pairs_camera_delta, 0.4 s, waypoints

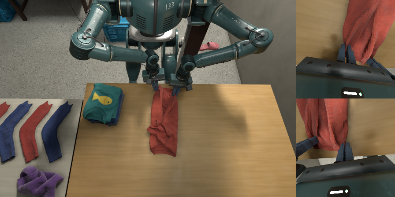R 43 -58 963, 15 64 75, -99 10 11, 3. L 146 -27 948, -17 64 75, -99 -10 -14, 6. Base. Camera 859, 2 -43 -90

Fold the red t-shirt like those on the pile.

R: position x=+0 y=+1 z=-3 rotation rx=+0.3 ry=+0.0 rz=+0.2 grip=-3 | L: position x=-1 y=+0 z=-1 rotation rx=+0.0 ry=+0.2 rz=+0.6 grip=-1 | base forward=+0 left=+0 turn_left=+0.0
